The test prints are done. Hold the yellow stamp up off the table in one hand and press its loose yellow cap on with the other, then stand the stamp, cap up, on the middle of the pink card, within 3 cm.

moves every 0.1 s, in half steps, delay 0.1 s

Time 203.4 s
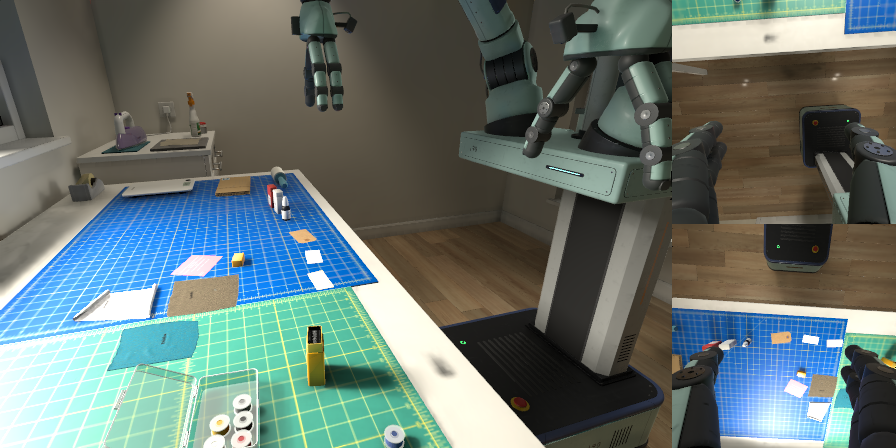C521 R492507457500600500528500404152t500408677i515590678m485590678e565420505 L581523369500600500472500596152t500592677i515409678m485409678e650401389

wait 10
R498502497500504500500t500504500i500497500m500497500 L496502498500500503500t500496500i500504500m500504500
R493506495498510501500t500507500i500493500m500493500 L492504496t500493500i500508500m500508500
R488510491497518502500t500510500i500490500m500490500 L485508494501502507500t500490500i500510500m500510500
R484516487497526505500t500510500i500490500m500490500 L478512492499502511500t500490500i500510500m500510500
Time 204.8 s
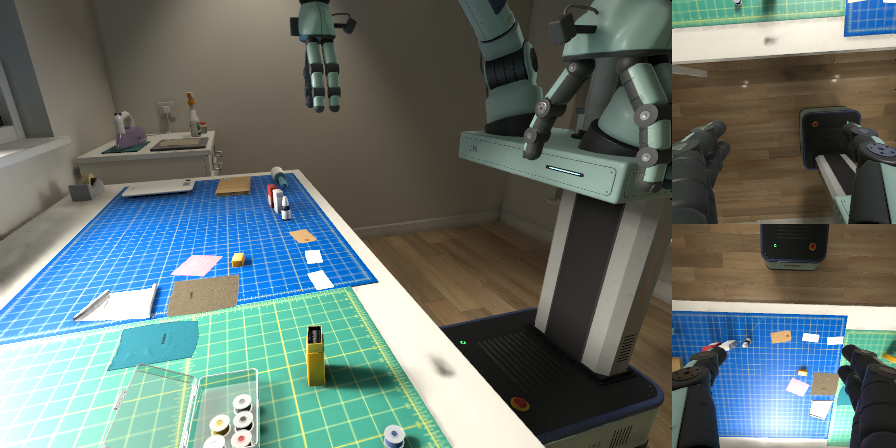C521 R491508457499600499523499403148t500414677i515585679m485585679e564420504 L580523368498600500472500596148t500586677i515416678m485416678e650401389

R480522480497534505500t500509499i500490499m500490499 L473516488498502514500t500491500i500510500m500510500
R474524477494540505500t500507499i500490499m500490499 L465518484499504518500t500493500i500510500m500510500
R469528476492546506500t500506500i500490500m500490500 L458522482499504521500t500494500i500510500m500510500
R467532475491552507500t500506500i500490500m500490500 L455524482497504522500t500494500i500511500m500511500
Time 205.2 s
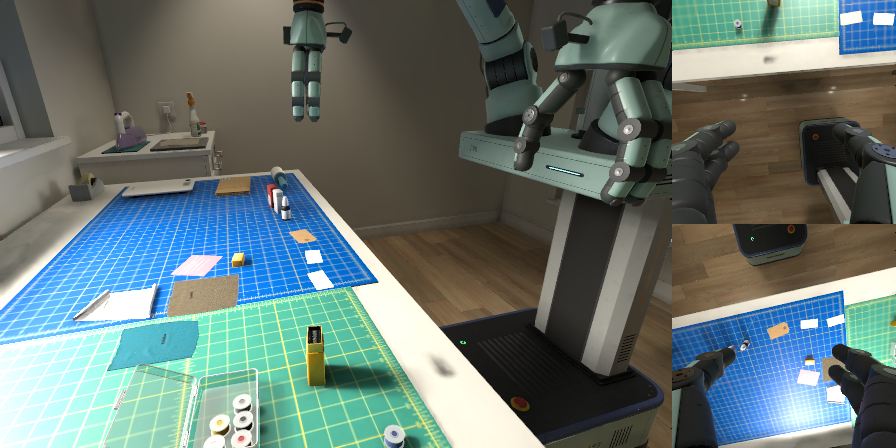C521 R486513452495600496497496400123t500425676i515571678m485571678e563423501 L573527365487599500474497597124t500575677i515429678m485429678e648402387

R466534470488554507500t500507500i500489500m500489500 L455526482496504524500t500493500i500511500m500511500
R465534469488554507500t500508500i500488500m500488500 L452526482497504525500t500493500i500511500m500511500
R465536472488554504500t500508500i500488500m500488500 L451528480497504525500t500492500i500511500m500511500
R466536470487554506500t500508500i500489500m500489500 L451528480497504525500t500492500i500511500m500511500
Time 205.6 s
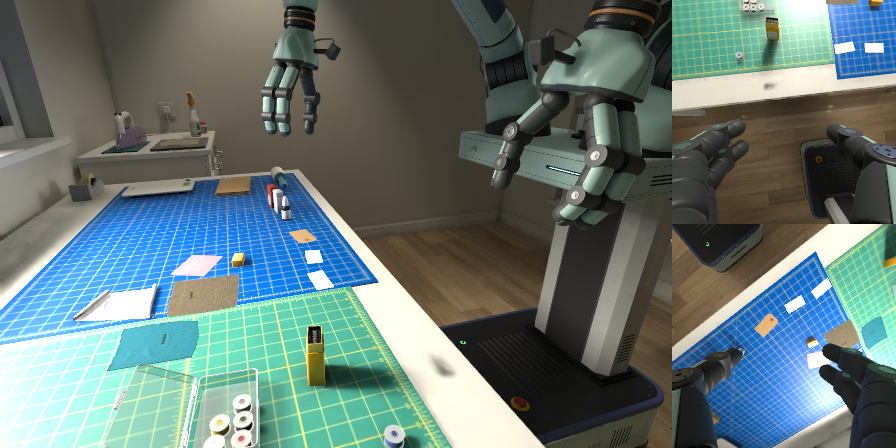C521 R478520446489599492458488410101t500434677i515558678m485558678e561429495 L562533361470595499478494597103t500567677i515442678m485442678e644404383

R465536472487554506500t500508500i500489497m500489497 L452530482497506525500t500491500i500510500m500510500
R466536470484554505500t500509500i500489492m500489492 L452528482496506524500t500491500i500505500m500505500
R466536470482552504500t500509500i500489487m500489487 L451530480496504524500t500491500i500504500m500504500
R468538472481552502500t500509500i500489485m500489485e495534471 L450530481495504527500t500491500
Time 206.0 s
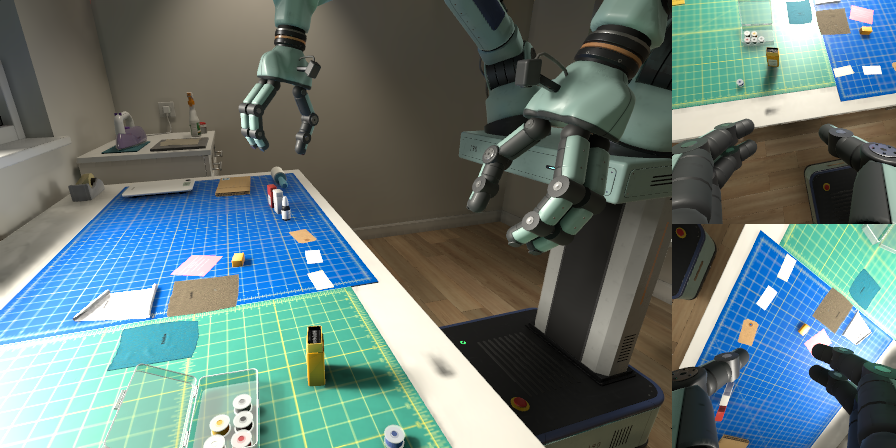C521 R470528440482598488426478436076t500444677i515543673m485543673e559436489 L551539357455589498483493598082t500556677i515452678m485452678e640409376

R466538473481554502500t500510495i500496492m500496492e495538471 L452530482495504527500t500500499i500503500m500503500
R468540472481552502500t500510490i500496495m500496495 L452530482497504525500t500490499i500510499m500510499
R468540472480552500500t500511486 L451532483497504525500t500498500i500500499m500500499
R469542474480552500500t500510487 L451532483494502525500t500495500i500501500m500501500
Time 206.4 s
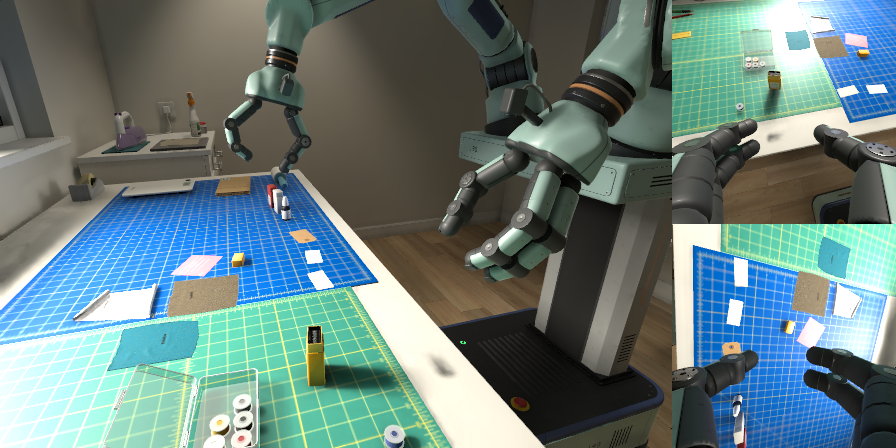C521 R463537433475596483408472473054t500457670i515534661m485534661e557445484 L540545353439579497487493599067t500548676i515458678m485458678e638420364

R469542474479552499500t500503494 L451532483494502525500t500501500i500495500m500495500
R469542474477552500500t500501496i500499500m500499500 L452532484494504525500e494572444
R469544476476552499500t500501498 L452534484495504527500i500498500m500498500e494578444
R473544475476550499500t500501502i500499500m500499500 L452536484497504525500e492586448
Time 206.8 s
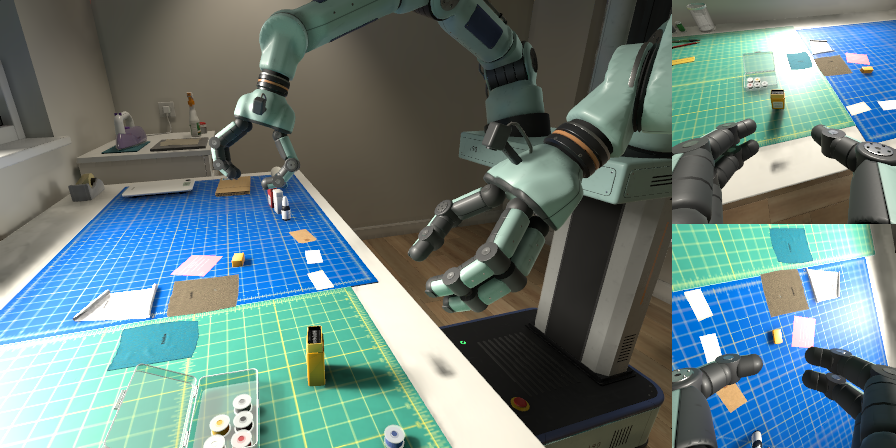C521 R456546427469593480405472515047t500463659i515533660m485533660e555454479 L529552349426568496490495599071t500548677i515454678m485454678e637434352

R473546478475548497500t500503501i500496499m500496499 L455536485496502524500e497590451
R475546479473548498500t500502499i500499500m500499500 L453534486494502525500e498594456
R475546481475546497500i500498500m500498500 L456536486493502523500
R481546482475544497500t500500499i500502501m500502501 L459536487495502522500
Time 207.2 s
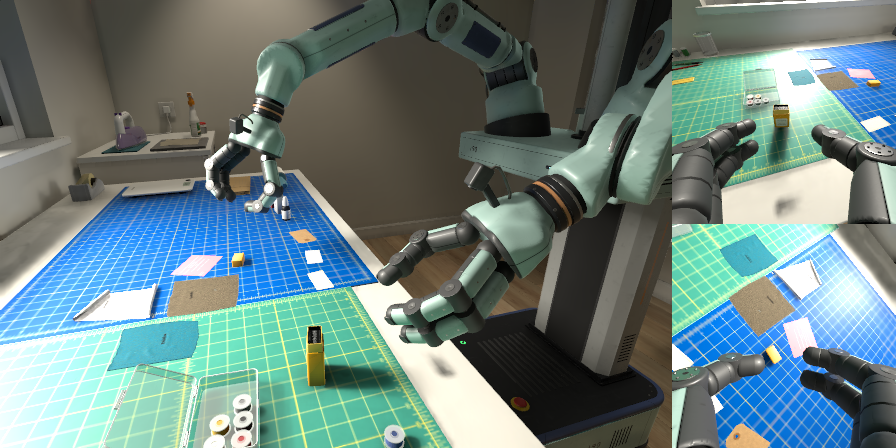C521 R450556423463589475417480553042t500466659i515531660m485531660e553464476 L519559346416554496493497600071t500548677i515454678m485454678e635452342

R483544485476540496500i500502500m500502500 L461534490496502521500
R487542490479536496500 L465532492496502518500
R489538493482528496500 L469528494497502515500
R492534493485522497500 L473526495497500512500
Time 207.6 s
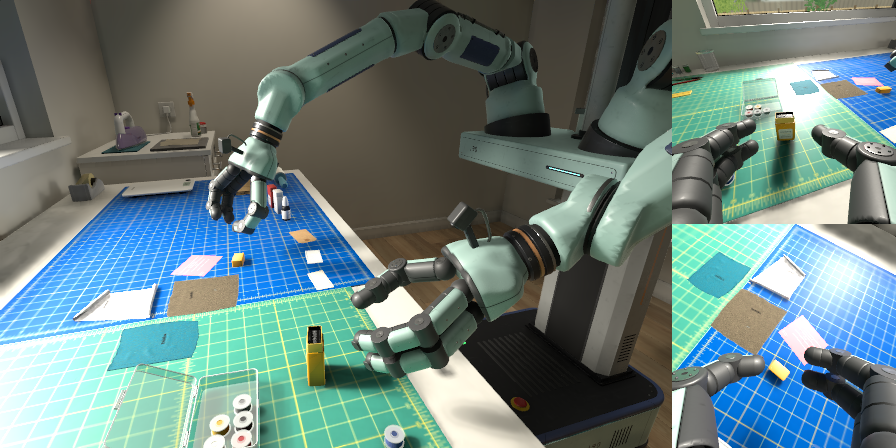C521 R447565420458587472436493576044t500466659i515533660m485533660e552474474 L510566344409541496495499600071t500548677i515454678m485454678e634471336

R496528495489516499500 L480522498497500510500
R499524498493510501500 L484518500
R500514500496506501500 L490512497
R500508500 L494508502
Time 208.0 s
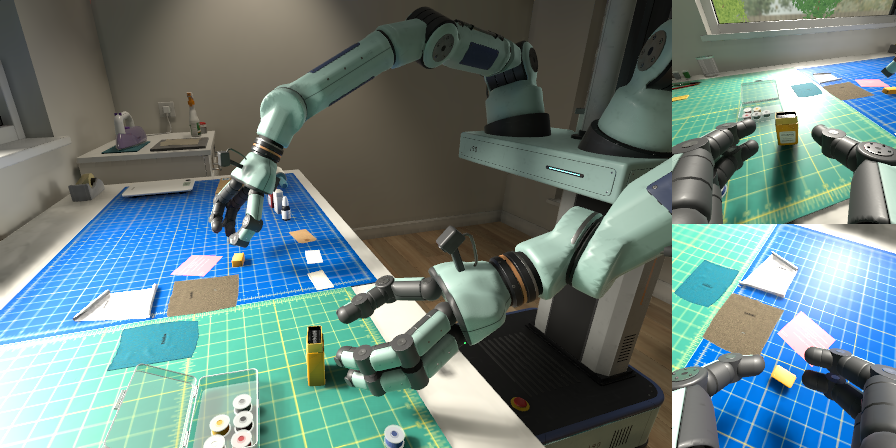C521 R446571419456585471444500583044t500466659i515533660m485533660e551478474 L506571343407536496495500600071t500548677i515454678m485454678e633482334

hold
L500500500
hold
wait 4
R509500488
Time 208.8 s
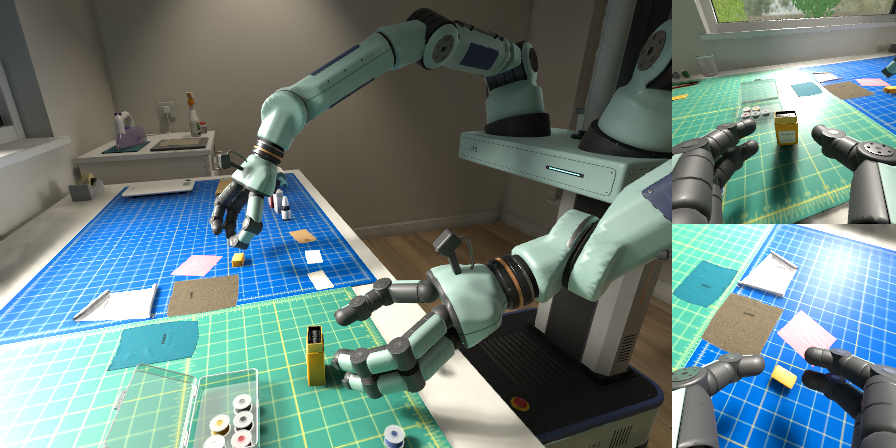C521 R446571419456585470445500583044t500466659i515533660m485533660e551478474 L506571343407536495495500600071t500548677i515454678m485454678e632483335

R515504478
R519514472
R517524474
R512528483
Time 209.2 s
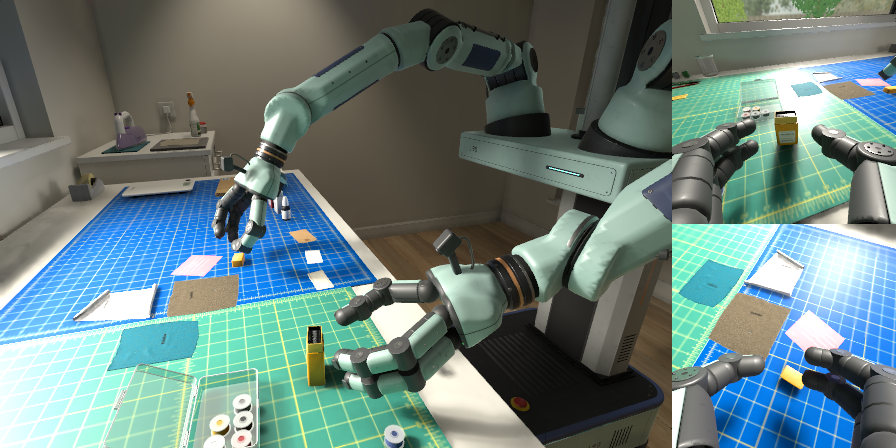C521 R448573415456585470445500583044t500466659i515533660m485533660e553480472 L506571343407536495495500600071t500548677i515454678m485454678e632483335

R505528493
R500524497500500500500
R500518500
R505510503
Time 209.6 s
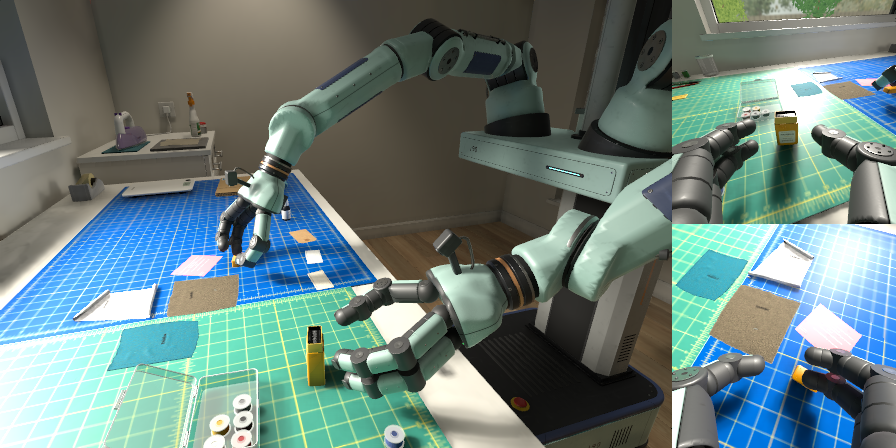C521 R450579412456585471445500583044t500466659i515533660m485533660e553485470 L506571343407536495495500600071t500548677i515454678m485454678e632483335

R512506509
R521506514m500501502
R529506518
R539506523
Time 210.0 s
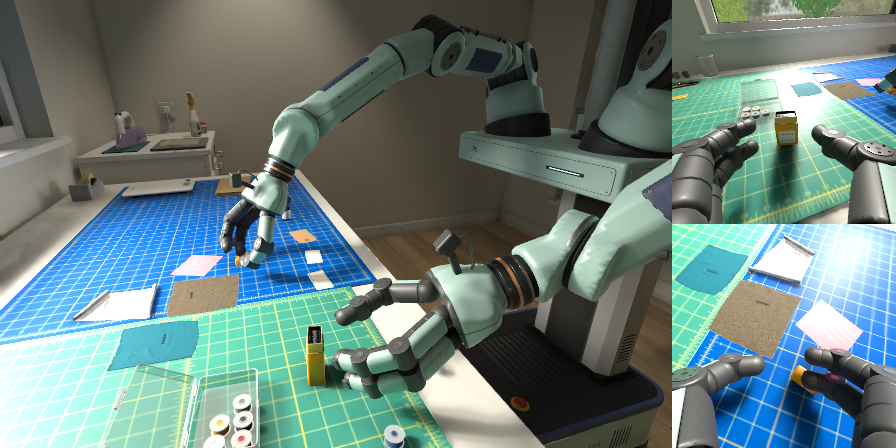C521 R451579413455585471444500583043t500466659i515533660m485532659e554481470 L506571343407536495495500600071t500548677i515454678m485454678e632483335

R544506527m500502502
R545506528m500502502
R547506527m500503503
R548506528
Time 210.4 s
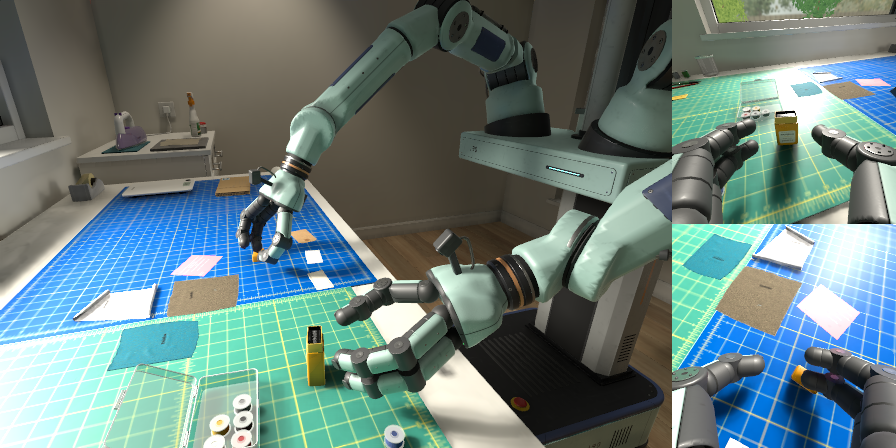C521 R460579419455584471445499583043t500466659i515533660m485532659e556469470 L506571343407536495495500600071t500548677i515454678m485454678e632483335

R548508528
R545508528
R544508527
R541508523
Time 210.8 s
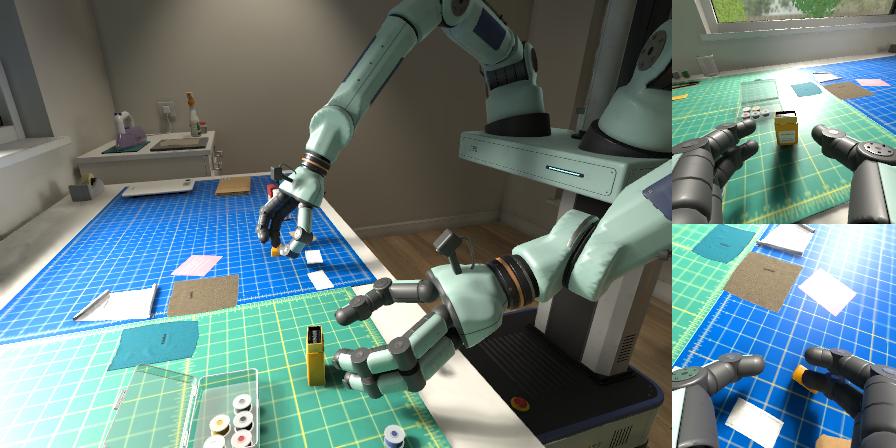C521 R469579424455584471445499583044t500466659i515533660m485532660e557458474 L506571343407536495495500600071t500548677i515454678m485454678e632483335

R536508520
R525508516
R516506510
R509492505
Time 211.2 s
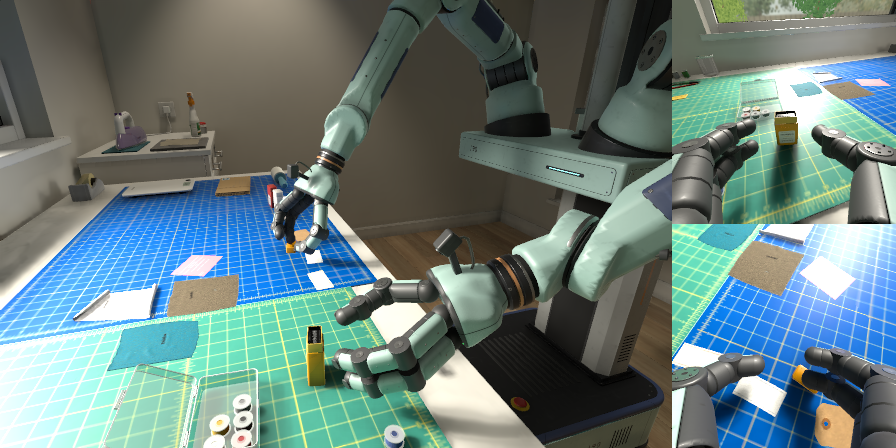C521 R476579428455584471445499583044t500466659i515533660m485532660e556452479 L506571343407536495495500600071t500548677i515454678m485454678e632483335

R505478503500498497500
R500474500508490497500m500501500
R498480501518478496500m500499499
R498484501528464493500m500499498
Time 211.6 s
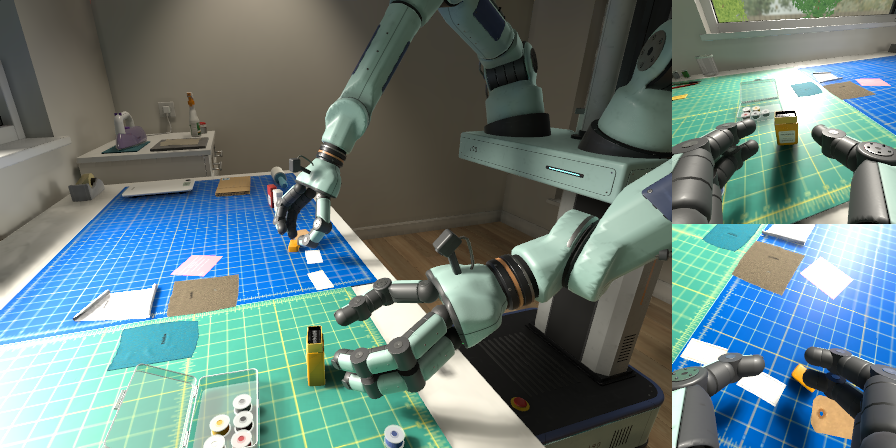C521 R477575429457586471442498581045t500466659i515533660m485534662e558450478 L506571343407536495495500600071t500548677i515454678m485454678e632483335

R496482508534452491500m500499499e518518468
R495484517536446487500
R496490521534444486500
R496500524533442484500
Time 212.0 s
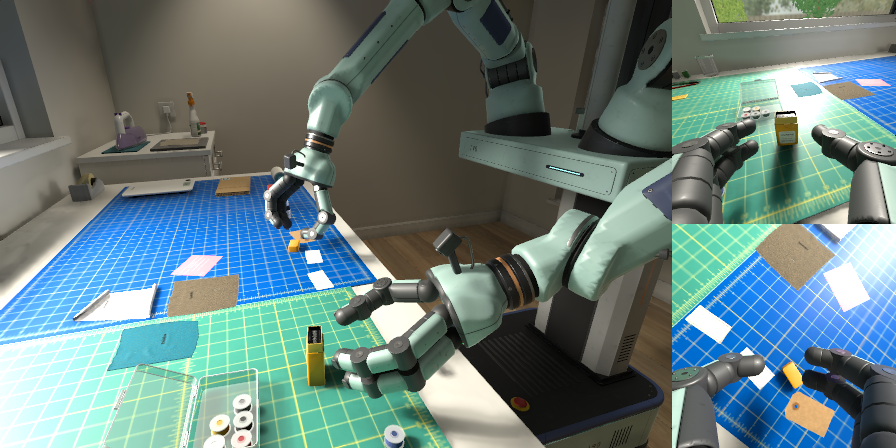C521 R477572430471594480418487556044t500466659i515533660m485533660e561453473 L506571343407536495495500600071t500548677i515454678m485454678e632483335

R496502521529442482500
R495506519525444480500
R496506518522446480500
R498506514515458483500
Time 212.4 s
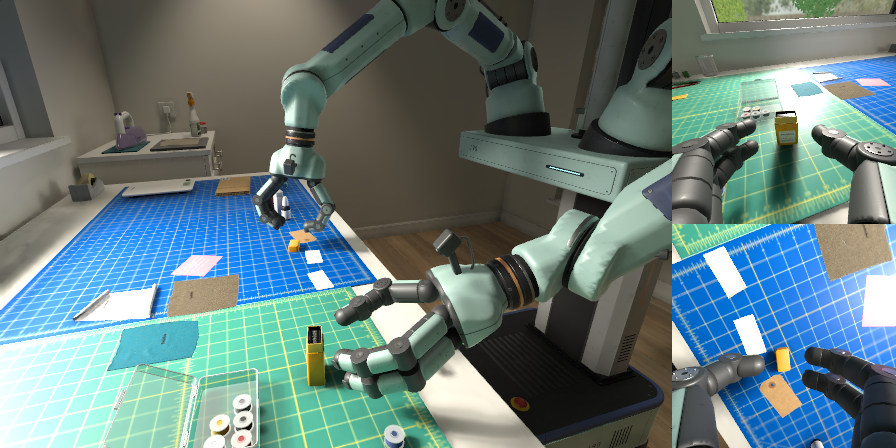C521 R476572435489599493401490514044t500466659i515533660m485533660e554462475 L506571343407536495495500600071t500548677i515454678m485454678e632483335

R499504508510472487500
R501502504504486492500
R501502502500494497500
hold
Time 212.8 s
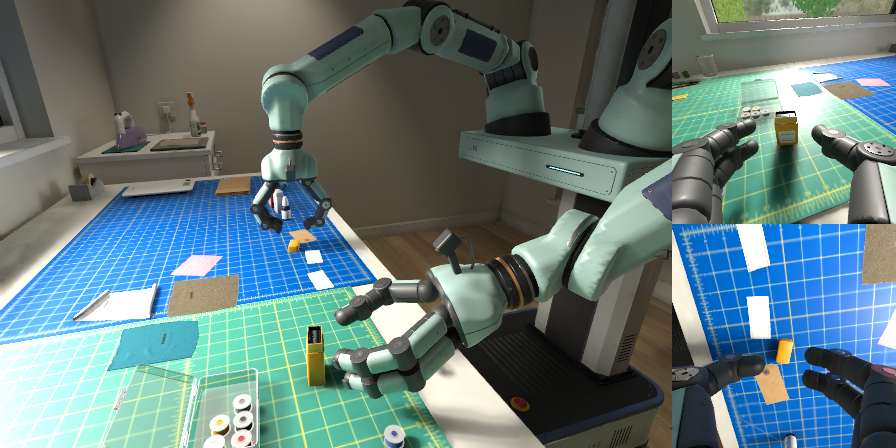C521 R476573438500600500401500490044t500466659i515533660m485533660e549472478 L506571343407536495495500600071t500548677i515454678m485454678e632483335

R500500500
hold
hold
hold
R500506500500504500500t500505500i500497500m500496500 L496504501t500496500i500503500m500503500
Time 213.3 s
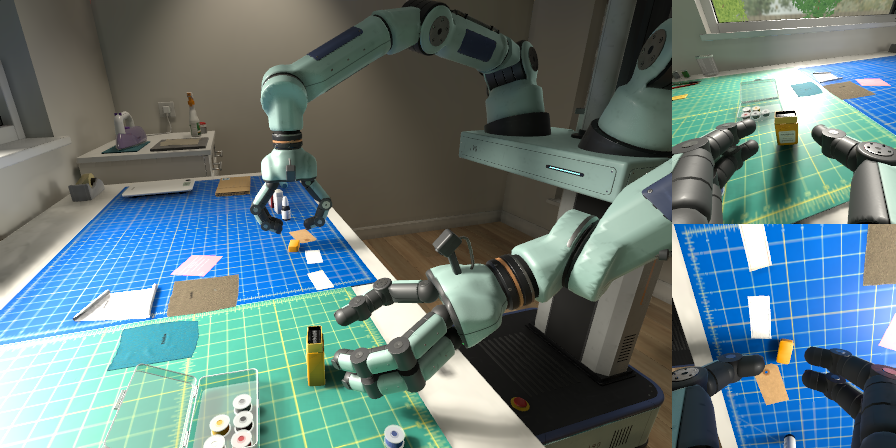C521 R476573438500600500401500489044t500466659i515533660m485533660e549472478 L506571343407536495495500600071t500548677i515454678m485454678e632483335

R500512500500508500500i500495500m500495500 L491510502t500493500i500505500m500505500
R497522500500510500500m500495500 L484516502500498500500t500495500
R497526500500512500500t500501499i500499499m500499499 L477518503t500495500i500505500m500505500
R498528501500512500500t500505498i500496499m500496498 L473518501t500495500i500505500m500505500
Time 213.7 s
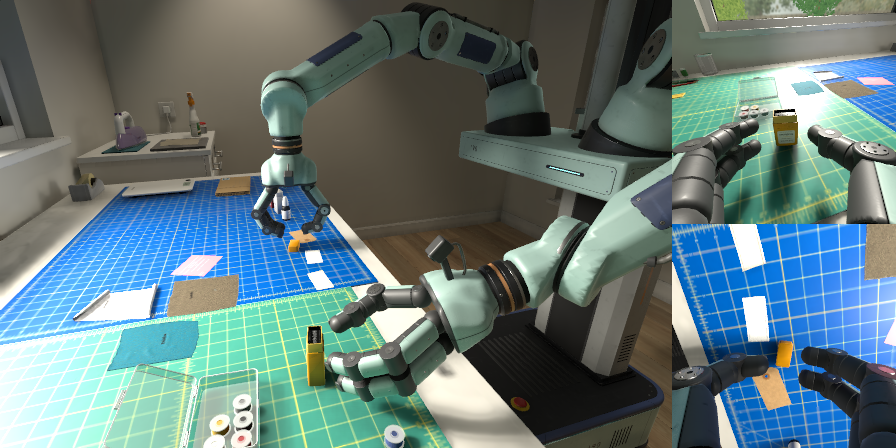C521 R476577438500600500400500495035t500471659i515529660m485528660e549474478 L503574343407536495494500600062t500542677i515458678m485458678e630485335

R500528500500512500500t500501500i500499500m500499500 L473516501500498500500i500505500m500505500
R500524500500508500500t500501500i500497500m500497500 L476510499t500496500i500503500m500503500
R500522500t500498501i500500501m500500501 L478506502t500490498i500508499m500508499
R498514501t500502501i500497501m500497501 L484504500t500497500i500502500m500502500
